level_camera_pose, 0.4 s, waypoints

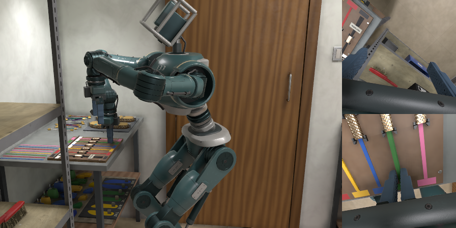R -287 555 1614, 0 100 0, 13 1 99, 7. L -270 351 1288, 0 100 0, 34 0 -94, 110. Base. Camera 582, 0 26 97, 100 0 0
R428639654500600500513501599007 L432588572500600500534500406110 B500500500

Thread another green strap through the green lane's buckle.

R428639654500600500513500599015
